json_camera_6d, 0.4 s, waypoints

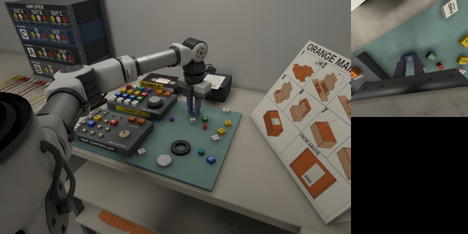R 67 -23 840, 4 82 57, 79 32 -52, 19. Base. Camera 470, -4 -82 -57
{"arm": {"position": [0.067, -0.023, 0.840], "rotation": [0.611, -0.468, 0.638, 0.791, 0.323, -0.520], "gripper": 0.019}, "base": [0.000, 0.000, 0.000]}

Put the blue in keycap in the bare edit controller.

{"arm": {"position": [-0.033, -0.050, 0.798], "rotation": [0.828, -0.349, 0.440, 0.560, 0.457, -0.691], "gripper": 0.000}, "base": [0.000, 0.000, 0.000]}
